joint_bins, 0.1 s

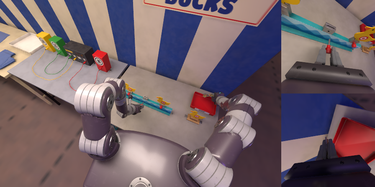R joints 31 80 8 61 -59 -27 -73, 650 -438 133, 76 0 -65, -62 -30 -73, 7. L joints 4 32 87 66 148 53 24, 423 119 100, 64 -38 -66, -18 -92 35, 19. Torso joints 923. Base. Camera 12 16 935, 53 14 -84, 25 -97 0

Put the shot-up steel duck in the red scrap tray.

128 132 128 125 129 128 127 0 128 128 128 128 128 128 128 0 128 128 128 128
